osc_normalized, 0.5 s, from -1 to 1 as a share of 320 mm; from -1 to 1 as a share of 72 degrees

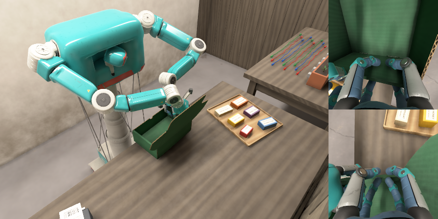R 449 186 877, 2 50 -86, 70 -62 -35, 18, tips 0 -17 123, 16 0 123, 0 15 122, -14 0 122. L 374 176 828, 25 1 -97, -64 -75 -17, 14, tips 0 16 121, 17 0 121, 0 -12 121, -12 0 120. Base. Camera 992 -467 1676, -55 50 -67, 69 73 -2

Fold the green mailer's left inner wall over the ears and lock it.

[-0.002, -0.001, -0.008, 0.000, 0.000, 0.000, 0.64, 0.000, 0.000, 0.000, 0.000, 0.000, 0.000, 0.000, 0.010, 0.004, -0.011, 0.000, 0.003, 0.000, 0.000, 0.000, 0.000, 0.000, 0.000, 1.00, 0.000, 0.000, 0.000, 0.000, 0.000, 0.000, 0.000, 0.000, 0.000, 0.000, 0.000, 0.000, 0.000, 0.000, 0.000]
